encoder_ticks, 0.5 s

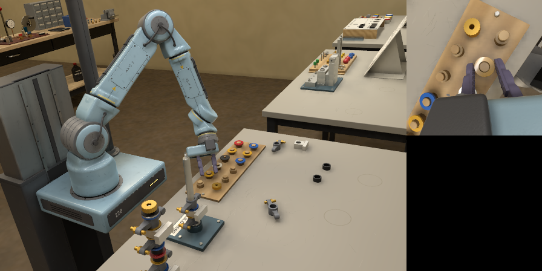R joints -73 43 -23 128 -60 38 142, 373 219 31, 43 -52 -74, -77 -64 0, 34. Torso joints 541. Base. Camera 911 -698 666, -47 77 -43, 87 49 -9
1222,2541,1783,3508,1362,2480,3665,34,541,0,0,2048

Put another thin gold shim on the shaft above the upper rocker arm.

1223,2520,1781,3512,1364,2495,3645,25,541,0,0,2048
